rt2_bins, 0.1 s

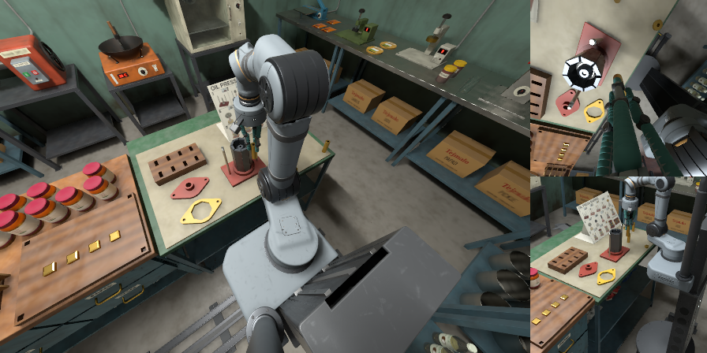R 424 -102 237, 1 -1 -100, -34 -94 1, 22. Base. Camera -2 130 747, 46 -31 -83, -56 -83 0

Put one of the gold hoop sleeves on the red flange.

0 134 142 139 129 128 130 226 128 128 128
